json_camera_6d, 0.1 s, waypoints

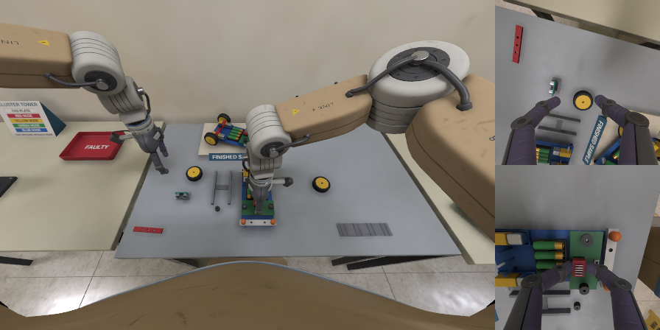R 34 121 549, 0 60 80, -2 80 -60, 12, tips 0 -13 144, 0 16 145. L -268 -11 548, -1 58 82, -28 -78 55, 53, tips 0 35 146, 0 -35 147. Base. Head 0 54. Camera 1375, 0 -58 -81
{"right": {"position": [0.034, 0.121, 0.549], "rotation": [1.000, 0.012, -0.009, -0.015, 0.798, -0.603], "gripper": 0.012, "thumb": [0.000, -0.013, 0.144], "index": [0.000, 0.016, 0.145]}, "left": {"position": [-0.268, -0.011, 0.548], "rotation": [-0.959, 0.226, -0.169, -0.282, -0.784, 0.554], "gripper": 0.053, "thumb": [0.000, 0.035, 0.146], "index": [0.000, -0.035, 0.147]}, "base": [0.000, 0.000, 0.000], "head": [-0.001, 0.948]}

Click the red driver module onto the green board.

{"right": {"position": [0.035, 0.129, 0.557], "rotation": [1.000, 0.010, -0.010, -0.014, 0.800, -0.600], "gripper": 0.000, "thumb": [0.000, 0.015, 0.128], "index": [0.000, -0.028, 0.117]}, "left": {"position": [-0.269, -0.012, 0.548], "rotation": [-0.959, 0.224, -0.171, -0.282, -0.784, 0.553], "gripper": 0.053, "thumb": [0.000, 0.035, 0.146], "index": [0.000, -0.035, 0.147]}, "base": [0.000, 0.000, 0.000], "head": [0.001, 0.948]}
